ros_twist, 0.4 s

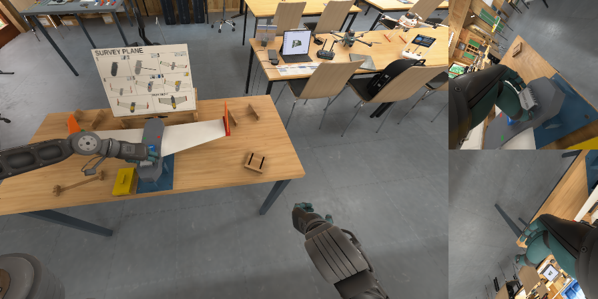R 478 -138 193, 75 -45 -48, 0 73 -69, 33, tips 15 23 124, 21 71 126, 4 71 126, -12 71 121. L 361 495 131, 24 18 -95, -61 79 0, 59, tips 15 -10 124, 24 -84 125, 7 -84 126, -10 -40 64. Base. Head 31 55. Camera 222 38 721, 49 30 -82, 52 -85 0

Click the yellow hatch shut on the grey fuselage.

right_twist: {linear: {x: 0.000, y: 0.000, z: 0.000}, angular: {x: 0.00, y: 0.00, z: 0.00}}
right_gripper: {position: 0.034}
right_thumb: {thumb_x: 0.000, thumb_y: 0.000, thumb_z: 0.000}
right_index: {index_x: 0.000, index_y: 0.000, index_z: 0.000}
right_middle: {middle_x: 0.000, middle_y: 0.000, middle_z: 0.000}
right_ring: {ring_x: 0.000, ring_y: 0.000, ring_z: 0.000}
left_twist: {linear: {x: -0.005, y: -0.003, z: 0.065}, angular: {x: 0.00, y: 0.00, z: 0.00}}
left_gripper: {position: 0.060}
left_thumb: {thumb_x: 0.000, thumb_y: 0.000, thumb_z: 0.000}
left_index: {index_x: 0.000, index_y: 0.000, index_z: 0.000}
left_middle: {middle_x: 0.000, middle_y: 0.000, middle_z: 0.000}
left_ring: {ring_x: 0.000, ring_y: 0.000, ring_z: 0.000}
cmd_vel: {linear: {x: 0.000, y: 0.000}, angular: {z: 0.000}}
head: {pan: 0.00, tilt: 0.00}
